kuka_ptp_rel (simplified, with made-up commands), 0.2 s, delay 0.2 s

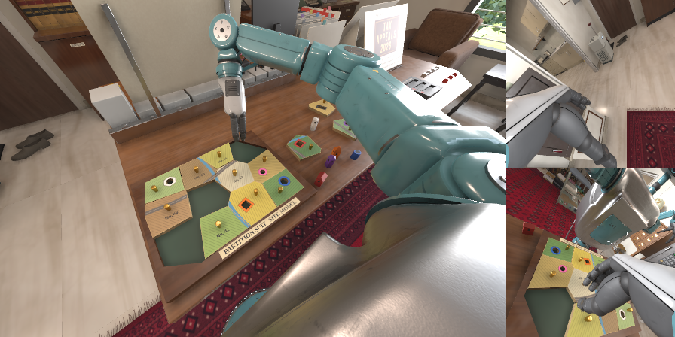R joints 104 43 -80 74 122 -110 -104, 520 -256 123, 0 0 -100, -81 59 0, 23, tips 15 27 125, 24 66 125, 6 65 125. L joints 119 145 -35 119 105 -113 13, 95 542 307, 0 0 -100, -78 -63 0, 96, tips 15 12 123, 21 -106 124, 4 -106 125. Torso joints 153. Base. Head -39 52. Camera 199 -44 437, 48 -39 -78, -63 -78 0

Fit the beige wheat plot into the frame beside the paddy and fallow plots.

R: PTP_REL {A1 0.06, A2 -0.35, A3 -0.05, A4 -0.17, A5 -0.03, A6 0.01, A7 0.22}
R: GRIP(23.5)
L: PTP_REL {A1 0.13, A2 -0.13, A3 -0.53, A4 -0.22, A5 -0.40, A6 0.15, A7 -0.24}
SET_base({forward -2.4, left -16.9, turn_left -2.40})
